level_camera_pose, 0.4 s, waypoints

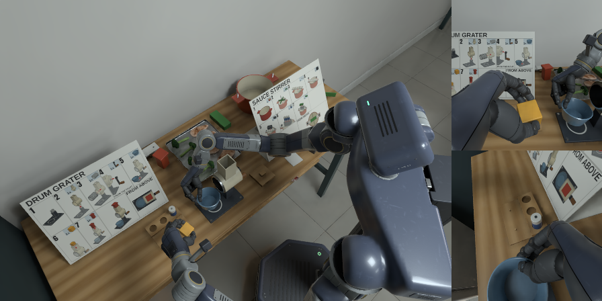R -123 1088 556, 34 72 -60, -94 32 -14, 0, tips 15 40 124, 23 51 126, 5 53 125, -10 43 56, -22 42 51. L -141 967 388, 23 74 63, 79 23 -56, 31, tips 15 -22 124, 24 -69 126, 6 -69 125, -10 -43 55, -22 -42 51. Base. Camera 1173, -1 81 59, 100 1 0
R469772389534572440406532486000t500500500i500500500m500500500r500500500l500500500 L465742347523574563579523444031t500500500i500500500m500500500r500500500l500500500 B500500500

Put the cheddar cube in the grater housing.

R470774389535572440407532484000t505527487i496485493m500489495 L465742347523574563579523444016t501490498i499506499m500504499r500501500l501500501
